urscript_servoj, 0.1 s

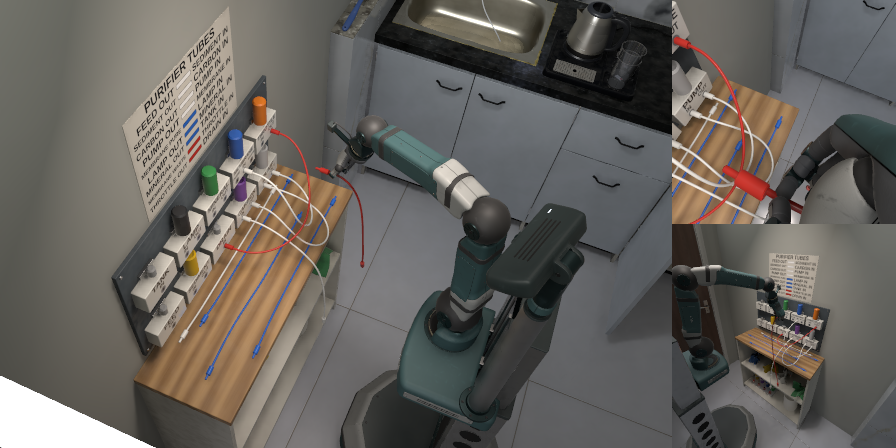R joints 28 -3 104 60 78, 484 -183 1200, 40 45 -80, -5 -86 -51, 0, tips 18 38 107, 19 52 108, 7 45 62. Torso joints 625. Base. Camera 115 889 2517, 18 -57 -80, -92 -38 6
servoj([0.4856, -0.0475, 1.8071, 1.0452, 1.3594])
rq_move(255)
set_thumb([0.018, 0.038, 0.107])
set_index([0.019, 0.052, 0.108])
set_middle([0.007, 0.045, 0.062])
set_torso([0.625])
set_base([0.000, 0.000, 0.0000])

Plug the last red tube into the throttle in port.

servoj([0.5494, 0.0362, 1.8561, 0.8404, 1.3034])
set_thumb([0.020, 0.056, 0.095])
set_index([0.023, 0.035, 0.095])
set_middle([0.007, 0.044, 0.063])
set_base([0.000, 0.000, -0.0001])
